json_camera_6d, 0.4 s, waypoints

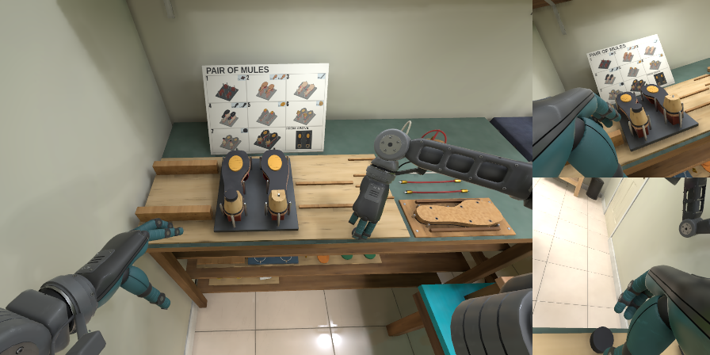R 257 126 648, 0 64 77, -47 68 -56, 45, tips 15 17 125, 24 77 126, 6 77 125, -10 40 66. L -166 149 416, 37 44 82, 2 87 -49, 96, tips 15 12 123, 21 -106 124, 4 -106 125, -13 -107 122. Head -46 50. Camera 1522, 0 -64 -77
{"right": {"position": [0.257, 0.126, 0.648], "rotation": [0.882, 0.363, -0.302, -0.472, 0.679, -0.563], "gripper": 0.045, "thumb": [0.015, 0.017, 0.125], "index": [0.024, 0.077, 0.126], "middle": [0.006, 0.077, 0.125], "ring": [-0.010, 0.040, 0.066]}, "left": {"position": [-0.166, 0.149, 0.416], "rotation": [0.928, -0.201, -0.313, 0.025, 0.873, -0.486], "gripper": 0.096, "thumb": [0.015, 0.012, 0.123], "index": [0.021, -0.106, 0.124], "middle": [0.004, -0.106, 0.125], "ring": [-0.013, -0.107, 0.122]}, "head": [-0.810, 0.877]}

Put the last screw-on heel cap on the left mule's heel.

{"right": {"position": [0.260, 0.153, 0.678], "rotation": [0.879, 0.362, -0.310, -0.476, 0.679, -0.558], "gripper": 0.045, "thumb": [0.015, 0.017, 0.125], "index": [0.024, 0.077, 0.126], "middle": [0.006, 0.077, 0.125], "ring": [-0.010, 0.040, 0.066]}, "left": {"position": [-0.165, 0.149, 0.416], "rotation": [0.929, -0.201, -0.312, 0.025, 0.873, -0.487], "gripper": 0.096, "thumb": [0.015, 0.012, 0.123], "index": [0.021, -0.106, 0.124], "middle": [0.004, -0.106, 0.125], "ring": [-0.013, -0.107, 0.122]}, "head": [-0.808, 0.878]}
